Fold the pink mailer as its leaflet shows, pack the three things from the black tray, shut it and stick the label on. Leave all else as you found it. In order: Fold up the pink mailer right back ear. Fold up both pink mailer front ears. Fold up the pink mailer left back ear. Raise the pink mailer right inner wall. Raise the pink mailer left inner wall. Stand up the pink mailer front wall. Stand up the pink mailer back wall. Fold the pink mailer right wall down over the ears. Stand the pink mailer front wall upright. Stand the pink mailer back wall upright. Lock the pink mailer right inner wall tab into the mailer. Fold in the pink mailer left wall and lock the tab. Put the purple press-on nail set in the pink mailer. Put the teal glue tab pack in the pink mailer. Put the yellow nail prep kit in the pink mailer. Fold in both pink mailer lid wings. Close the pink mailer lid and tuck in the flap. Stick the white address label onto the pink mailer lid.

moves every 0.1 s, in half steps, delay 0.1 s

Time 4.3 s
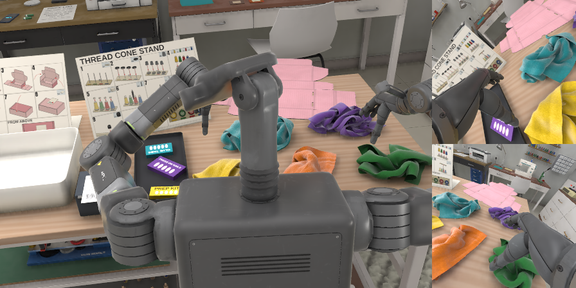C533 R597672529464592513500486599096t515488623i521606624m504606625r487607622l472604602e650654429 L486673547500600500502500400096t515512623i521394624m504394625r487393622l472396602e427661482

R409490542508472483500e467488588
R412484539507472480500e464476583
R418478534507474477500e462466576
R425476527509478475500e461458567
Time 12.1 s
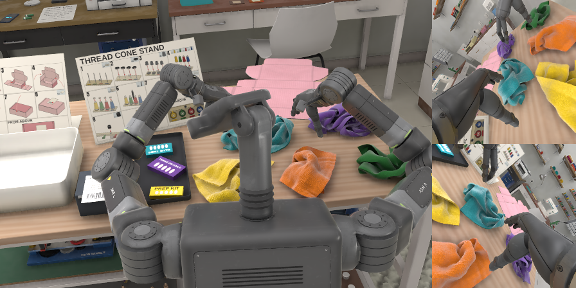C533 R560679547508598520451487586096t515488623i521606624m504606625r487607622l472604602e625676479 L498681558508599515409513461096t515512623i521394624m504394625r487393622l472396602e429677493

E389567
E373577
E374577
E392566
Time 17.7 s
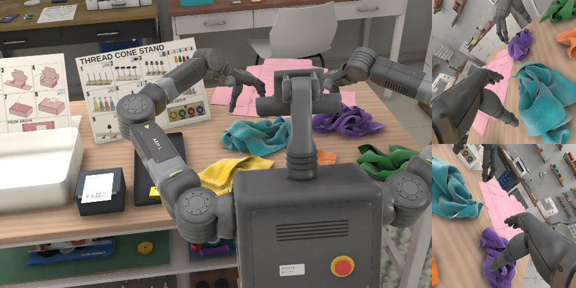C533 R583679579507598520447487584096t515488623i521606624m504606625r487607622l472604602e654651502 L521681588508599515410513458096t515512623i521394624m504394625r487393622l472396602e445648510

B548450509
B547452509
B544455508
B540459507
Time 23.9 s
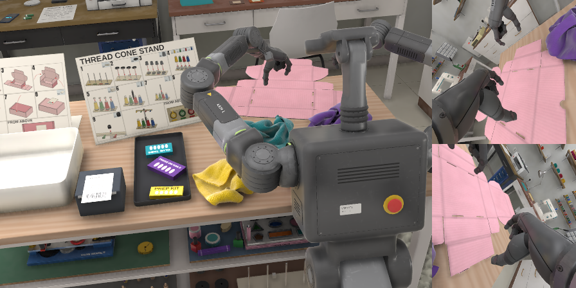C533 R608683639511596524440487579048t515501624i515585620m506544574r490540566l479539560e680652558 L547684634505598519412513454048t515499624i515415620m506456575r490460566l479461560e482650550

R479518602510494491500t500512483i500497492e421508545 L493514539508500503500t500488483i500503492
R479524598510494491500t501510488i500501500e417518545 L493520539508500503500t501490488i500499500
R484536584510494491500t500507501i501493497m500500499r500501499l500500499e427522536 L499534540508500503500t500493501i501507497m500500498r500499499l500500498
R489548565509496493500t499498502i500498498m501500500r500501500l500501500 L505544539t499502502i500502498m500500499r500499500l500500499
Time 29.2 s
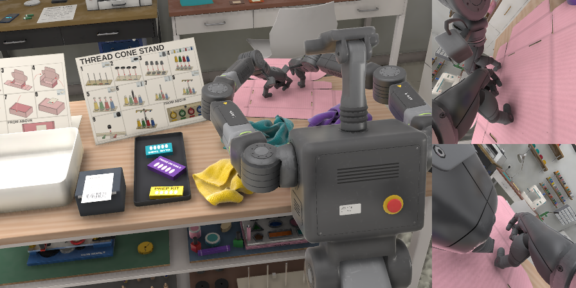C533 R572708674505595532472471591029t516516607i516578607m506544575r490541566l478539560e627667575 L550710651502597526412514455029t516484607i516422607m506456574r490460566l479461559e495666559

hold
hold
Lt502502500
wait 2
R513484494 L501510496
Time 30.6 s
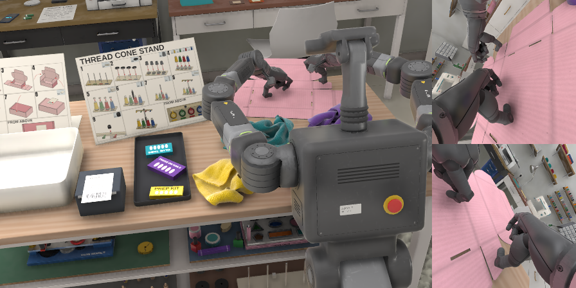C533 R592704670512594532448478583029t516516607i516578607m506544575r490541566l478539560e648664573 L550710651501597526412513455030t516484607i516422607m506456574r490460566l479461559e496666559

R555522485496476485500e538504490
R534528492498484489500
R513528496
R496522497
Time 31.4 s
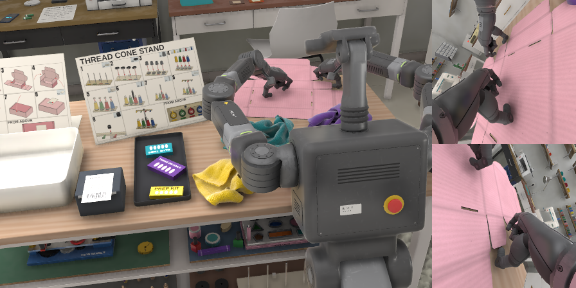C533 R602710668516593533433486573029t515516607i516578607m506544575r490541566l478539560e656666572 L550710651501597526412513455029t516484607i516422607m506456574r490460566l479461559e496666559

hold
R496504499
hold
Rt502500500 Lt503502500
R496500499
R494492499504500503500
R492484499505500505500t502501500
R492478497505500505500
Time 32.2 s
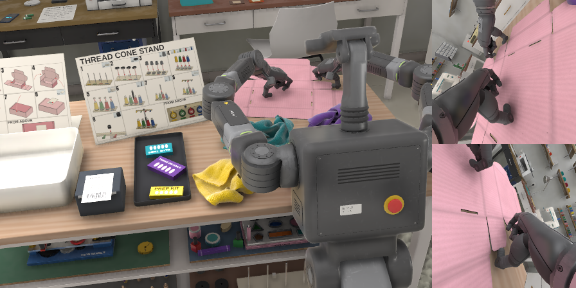C533 R601710668516593533433486573030t516515607i516578607m506544575r490541566l478539560e656666572 L550710651501597526412513455030t516484607i516422607m506456574r490460566l479461559e496666559

R490476498503500505500
R490478498504500503500
R490482498t502501499
hold
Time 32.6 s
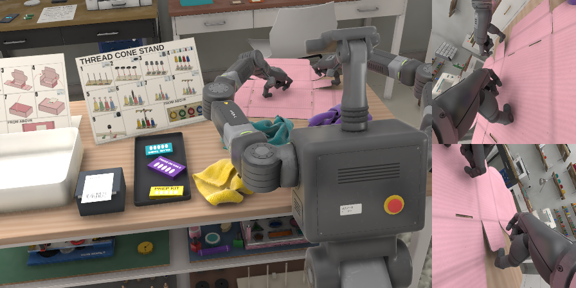C533 R600706668514592536434482573030t516516607i516578607m506544575r490541566l478539560e657665571 L550710651501597526412513455030t516484607i516422607m506456574r490460566l479461559e496666559

R492496499 Lt502501500
hold
hold
R484484499t502501499
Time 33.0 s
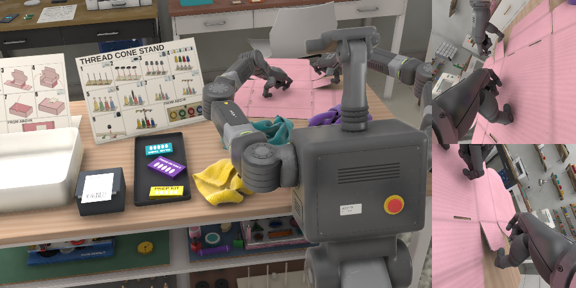C533 R600705668514592536434482572030t516516607i516578607m506544575r490541566l478539560e657665571 L550710651501597526412513455030t516484607i516422607m506456574r490460566l479461559e496666559

R473468502
R463458502
R457462503502502502500
R453468504503502505500e460480507
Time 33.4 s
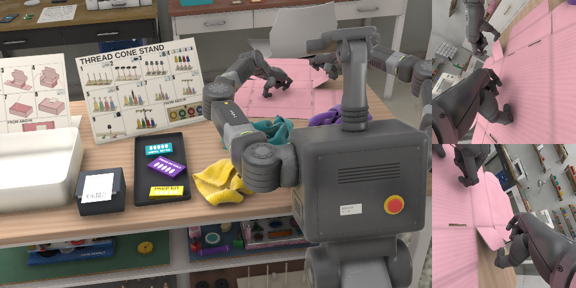C533 R597699669514592536433481572029t516517607i516578607m506544575r490541566l478539560e654662572 L550710651501597526412513455030t516484607i516422607m506456574r490460566l479461559e496666559

R448474505505502507500 Lt503501500
R446484509506512511500
R447492511503522517500t502499500
R449502512499526520500
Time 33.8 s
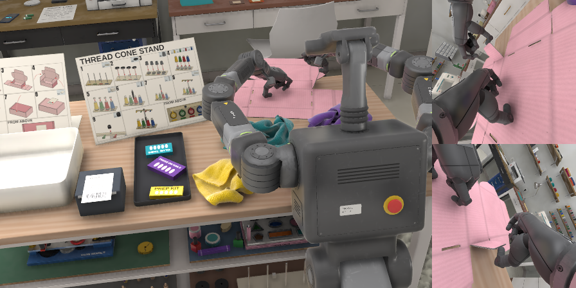C533 R587694670511592538437477574028t517517606i516578607m506544575r490541566l478539560e647660573 L550710651501597526412513455029t516484607i516422607m506456574r490460566l479461559e496666559

R454514510495526519500t500499500
R460528509491526519500t500499500
R464538508491526517500
R468544507496522513500t499499500
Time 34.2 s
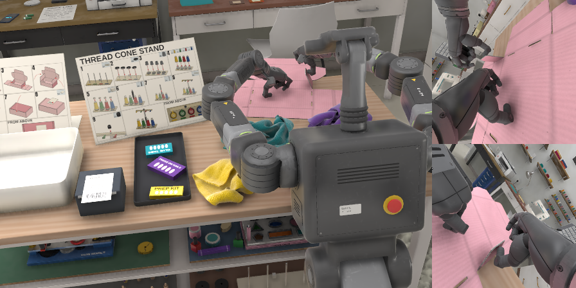C533 R578696673505594533454472584029t517517607i516578607m506544575r490541566l478539560e636661575 L550710651501597526412513455029t516484607i516422607m506456574r490460566l479461559e496666559

R471546505503518507500t499499500
R477548504504514503500
R483544503502512500500
R492530501
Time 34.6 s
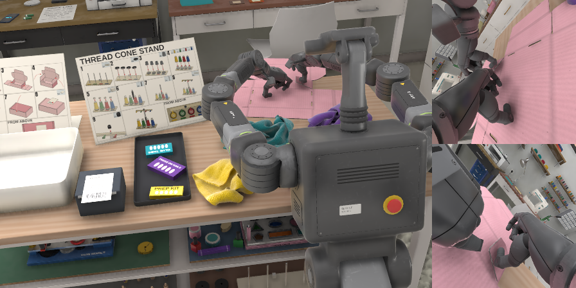C533 R572704674503595532467471590030t516516607i516578607m506544575r490541566l478539560e628666575 L550710651501597526412513455029t516484607i516422607m506456574r490460566l479461559e496666559

hold
Rt501499500
hold
Rt501498500
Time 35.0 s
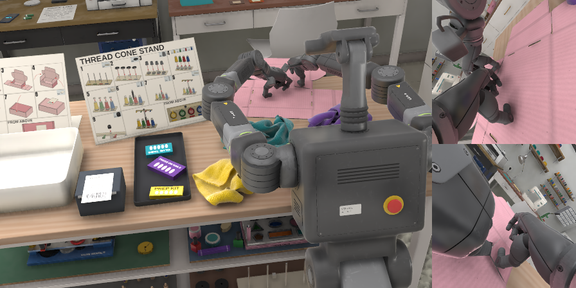C533 R571707675504595532470471591029t515517607i516578607m506544575r490541566l478539560e625667575 L550710651501596526412513455029t516484607i516422607m506456574r490460566l479461559e496666559

Lt502502501
Rt502498500
R502498498500498500500
R507474497500494500500e508480499
R521452495503488496500e529466499
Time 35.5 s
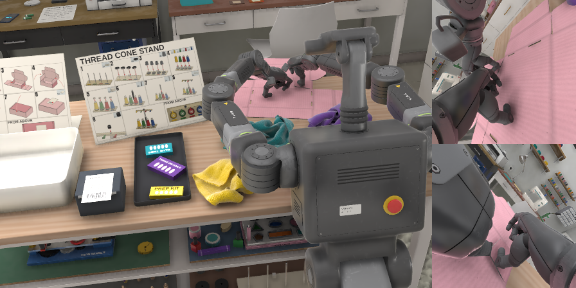C533 R571707675504595531470472591029t516516607i516578607m506544575r490541566l478539560e625667575 L550710651501597526412513455030t516484607i516422607m506456574r490460566l479461559e496666560

R542440491503484492500t501498500
R564456484502484488500t500499500 Lt502502500
R574474482500484486500t499501500
R570474483503488484500
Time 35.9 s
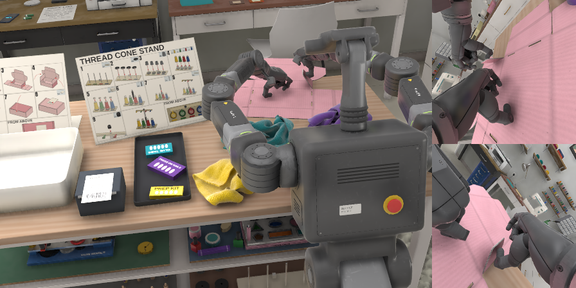C533 R580697673506594533459472587031t517515607i516578607m506544575r490541566l478539560e635661575 L550710651501597526412513455030t516484607i516422607m506456574r490460566l479461559e496666559

R551456486505492485500
R534444481502490488500 Lt502501500
R524454466495484491500
R522478445489476496500e551480486
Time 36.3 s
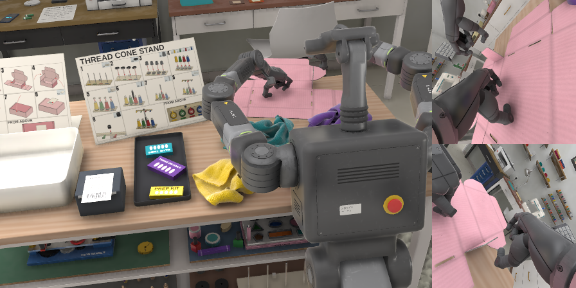C533 R590688670512593535450475583029t516516607i516578607m506544575r490541566l478539560e646656573 L550710651501597526412513455030t516484607i516422607m506456574r490460566l479461559e496666559

R523500425482470499500
R521522412482472499500
R519546402486480500500
R513566401490490498500e574516472
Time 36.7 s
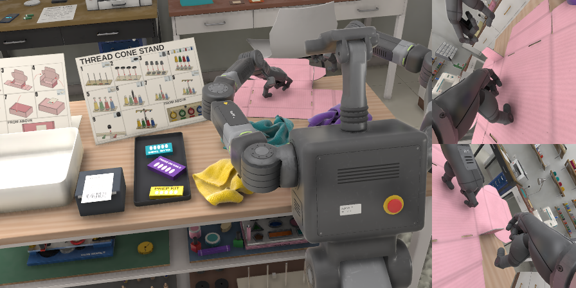C533 R593687658508595529437483576029t516516607i516578607m506544575r490541566l478539560e659655569 L550710651501597526412513455030t516484607i516422607m506456574r490460566l479461559e496666559

R511576409e564514472
R505578432
R502578462
R500568486 L501512496
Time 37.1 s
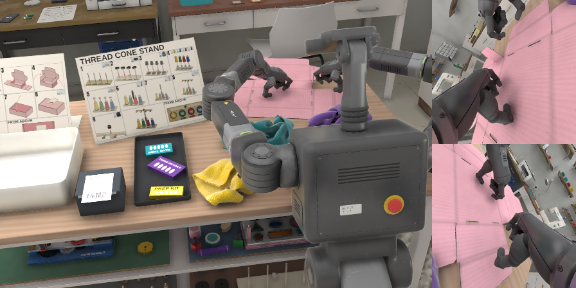C533 R596702639508596526433486573029t516516607i516578607m506544575r490541566l478539560e672658564 L550710651501597526412513455030t516484607i516422607m506456574r490460566l479461559e496666559

R501550496 L501508496
R500528498
R498512498
Lt503501500
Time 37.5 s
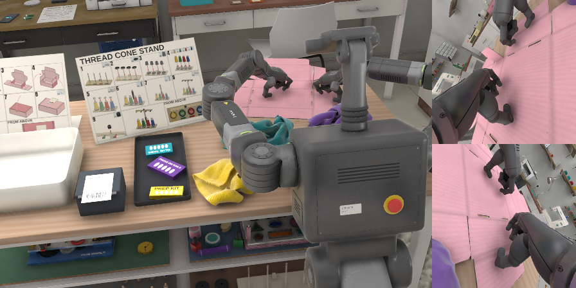C533 R596710638508596525433486573029t515517607i516578607m506544575r490541566l478539560e673663564 L550710651501597526412513455030t516484607i516422607m506456574r490460566l479461559e496666559

Rt501499500
hold
R500510502500498500500 L500508498
R500508512502492500500t502499500 L498508498500492500500
R500508522502486502500 L496508499500486500500
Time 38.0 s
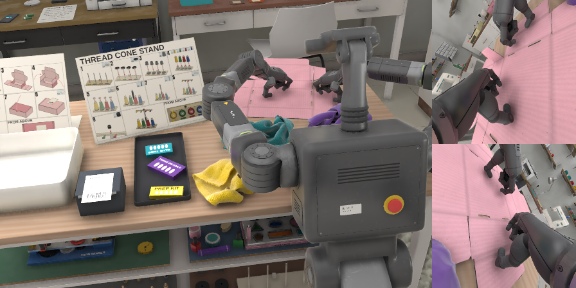C533 R596710638508597525433487573029t515516607i516578607m506544575r490541566l478539560e673663564 L550710651501596526412514455030t516484607i516422607m506456574r490460566l479461559e496666559

R503510531500482502500 L496508499500480500500
R504510533500480500500 L498508498500480498500
R508510534502478500500 L501508496500478498500e493474495
R510510534502478500500t499499500 L505508495500478498500
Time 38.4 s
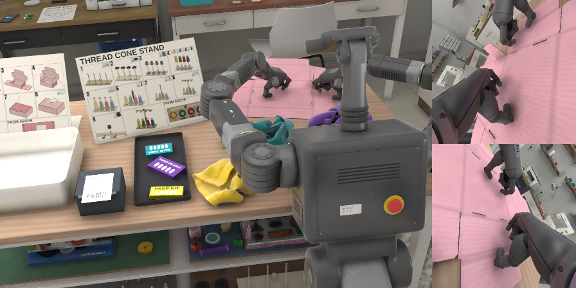C533 R596710643505597525426486566029t517516607i516578607m506544575r490541566l478539560e671664565 L549710652498596526417513446029t516484607i516422607m506456574r490460566l479461559e494664559

R517510531502478500500 L512508492500478500500
R519510530500478500500 L518508489500478500500
R524510526500476500500t498499500 L525508484500476500500
R526510525502476500500 L527508482500476498500
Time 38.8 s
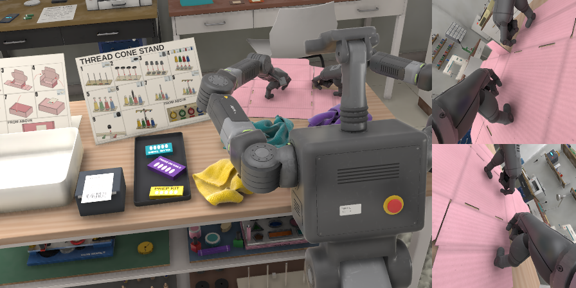C533 R598710650501597526417487554029t517516607i516578607m506544575r490541566l478539560e669667567 L551710651495596526426513434030t516484607i516422607m506456574r490460566l479461559e494658558

R529510521502476502500 L530508481500476498500
R528510517502478502500 L530508481500478500500
R519510509 L521508485
R510510504500494500500t499497501
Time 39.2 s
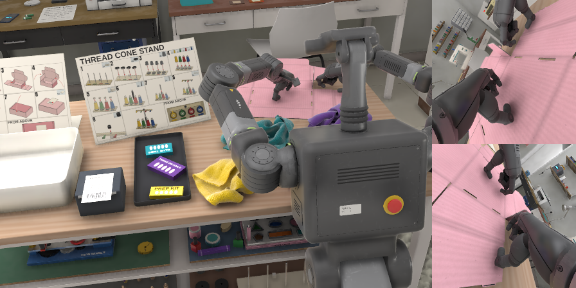C533 R603710654497597526410486541028t516517607i516578607m506544575r490541566l478539560e667671568 L556710648491596525437514424030t516484607i516422607m506456574r490460566l479461559e498650557

L501508496500498498500t502501500
hold
Rt499496500
hold
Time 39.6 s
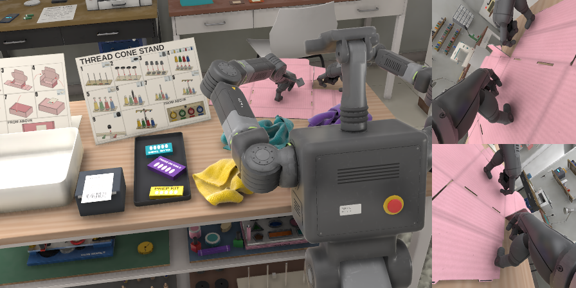C533 R603710654496597526409486538028t516517607i516578607m506544575r490541566l478539560e666672568 L557710647491597524439514422029t516484607i516422607m506456574r490460566l479461559e499649557

R504500501t498494502i499502502 L500498498t502504502i500498502
R504480499t498493502e498482502 L500478498t502505502e505484497
R499466494500504500500t498490506i499504506 L497464495500500500500t501507505i499496505
R492460485500510500500t499495504 L489460492500502502500t499503504i499497504
R488474478498516500500t501498506i500505507 L480474486498504502500t497503506i499495507
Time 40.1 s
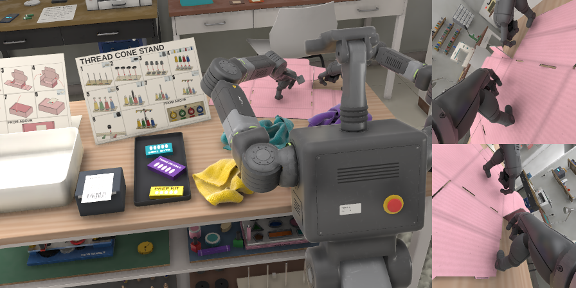C533 R604707655497597525409487539036t514510610i515580610m506544575r490541566l478539560e667669568 L557707647491597524439514422035t518489609i516420610m506456574r490460566l479461559e499646556

R484488475496520499500t501501504 L476488486496508501500t498501504
R482496473494522499500t501500505i500504506 L472498487494508501500t498502506i500496507
R483498471492524497500t500498506i500503505 L472500487494508501500t499502506i500497505
R483498471494524497500t500497505i500503506 L472500487494508501500t500502505i500497506
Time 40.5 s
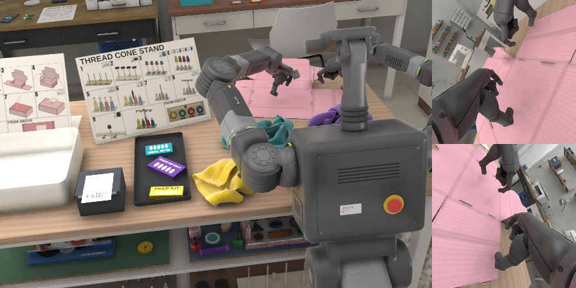C533 R601703650500597523415488551041t515508616i515586618m506544575r490541566l478539560e670665566 L553703645491597522435511425041t515492616i515414618m506456574r490460566l479461559e494646555

R483498471494524497500t500496506i500503505 L472498485494508501500t500504506i500497505
R485500471494524499500i500503504 L472500485494506501500i500497504
R485500471492524499500t499496503i500503502e492470499 L472500485494506501500t501504503i501497502
R485500471494524499500t501497501i500503500e490472500 L472500485494508501500t502503501i500497500
